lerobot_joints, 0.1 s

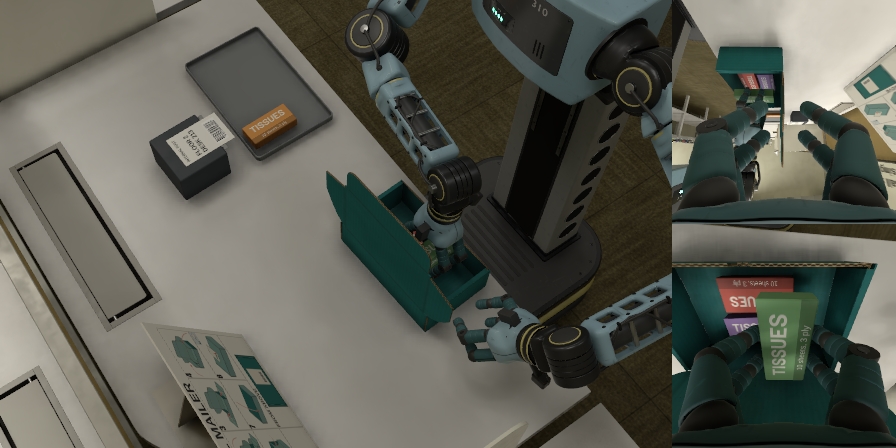R joints 62 -12 -86 72 53 -89 -11, 400 151 851, 14 1 -99, -7 100 0, 44, tips 19 -28 131, 19 32 131, -19 31 131, -19 -29 131. L joints 24 73 -24 90 119 -81 -172, 458 334 965, 9 -70 -71, 100 9 3, 32, tips 19 24 131, 19 -24 131, -19 -24 131, -19 24 131. Torso joints 711. Base. Camera 948 687 2316, -27 -41 -87, -82 57 -2
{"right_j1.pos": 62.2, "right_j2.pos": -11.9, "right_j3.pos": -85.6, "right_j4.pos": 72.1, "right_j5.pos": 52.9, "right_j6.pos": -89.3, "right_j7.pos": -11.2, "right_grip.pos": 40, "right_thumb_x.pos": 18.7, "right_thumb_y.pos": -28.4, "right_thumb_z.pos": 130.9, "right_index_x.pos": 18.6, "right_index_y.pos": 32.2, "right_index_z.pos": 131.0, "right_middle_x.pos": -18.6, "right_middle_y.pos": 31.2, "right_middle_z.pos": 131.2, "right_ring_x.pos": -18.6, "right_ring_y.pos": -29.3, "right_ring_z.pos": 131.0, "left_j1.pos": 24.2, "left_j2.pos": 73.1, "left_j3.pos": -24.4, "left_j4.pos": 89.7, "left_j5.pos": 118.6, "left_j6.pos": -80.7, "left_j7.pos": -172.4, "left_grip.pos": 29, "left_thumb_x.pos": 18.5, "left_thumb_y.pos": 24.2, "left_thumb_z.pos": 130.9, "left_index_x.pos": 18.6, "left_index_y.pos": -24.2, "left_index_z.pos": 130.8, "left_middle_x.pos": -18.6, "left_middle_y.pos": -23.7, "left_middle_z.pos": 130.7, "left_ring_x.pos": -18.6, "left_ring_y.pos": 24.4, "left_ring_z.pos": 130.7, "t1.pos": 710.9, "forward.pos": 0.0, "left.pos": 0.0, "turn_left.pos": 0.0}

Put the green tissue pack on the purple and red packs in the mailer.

{"right_j1.pos": 61.6, "right_j2.pos": -11.7, "right_j3.pos": -86.0, "right_j4.pos": 71.0, "right_j5.pos": 52.5, "right_j6.pos": -88.0, "right_j7.pos": -11.9, "right_grip.pos": 26, "right_thumb_x.pos": 18.7, "right_thumb_y.pos": -20.3, "right_thumb_z.pos": 129.3, "right_index_x.pos": 18.6, "right_index_y.pos": 18.8, "right_index_z.pos": 128.5, "right_middle_x.pos": -18.6, "right_middle_y.pos": 17.6, "right_middle_z.pos": 128.6, "right_ring_x.pos": -18.6, "right_ring_y.pos": -15.6, "right_ring_z.pos": 128.4, "left_j1.pos": 24.3, "left_j2.pos": 73.1, "left_j3.pos": -24.4, "left_j4.pos": 89.8, "left_j5.pos": 118.6, "left_j6.pos": -80.7, "left_j7.pos": -172.3, "left_grip.pos": 29, "left_thumb_x.pos": 18.5, "left_thumb_y.pos": 24.4, "left_thumb_z.pos": 131.0, "left_index_x.pos": 18.6, "left_index_y.pos": -24.1, "left_index_z.pos": 130.5, "left_middle_x.pos": -18.6, "left_middle_y.pos": -23.8, "left_middle_z.pos": 130.5, "left_ring_x.pos": -18.6, "left_ring_y.pos": 24.5, "left_ring_z.pos": 130.7, "t1.pos": 710.9, "forward.pos": 0.0, "left.pos": 0.0, "turn_left.pos": 0.0}
